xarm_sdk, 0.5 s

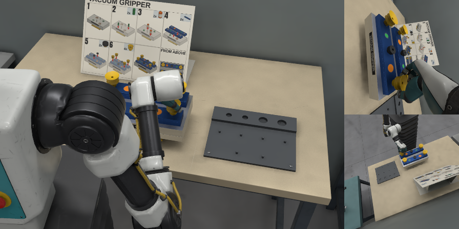R 428 -290 148, 25 -34 -91, 84 55 2, 22, tips 5 20 123, 17 70 125, 6 45 63, -10 43 56, -22 41 51. Base. Camera -463 -347 938, 73 5 -68, 6 -100 -1
arm.set_servo_cartesian([427.7, -290.2, 148.3, 178.6, 25.1, 122.6])
arm.set_gripper_position(197)
arm.move_thumb(5.4, 20.1, 123.2)
arm.move_index(16.8, 69.6, 125.1)
arm.move_middle(6.4, 45.1, 63.1)
arm.move_ring(-10.3, 43.1, 56.2)
arm.move_little(-21.8, 41.5, 51.1)
base.move(0.0, 0.0, 0.0)

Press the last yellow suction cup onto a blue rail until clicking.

arm.set_servo_cartesian([429.3, -293.4, 154.7, 179.0, 26.0, 122.5])
arm.set_gripper_position(355)
arm.move_thumb(14.0, 8.8, 124.3)
arm.move_index(15.7, 82.8, 125.3)
arm.move_middle(6.4, 42.7, 70.9)
arm.move_ring(-10.3, 41.8, 60.7)
arm.move_little(-21.8, 40.4, 55.1)
base.move(0.0, 0.1, 0.0)
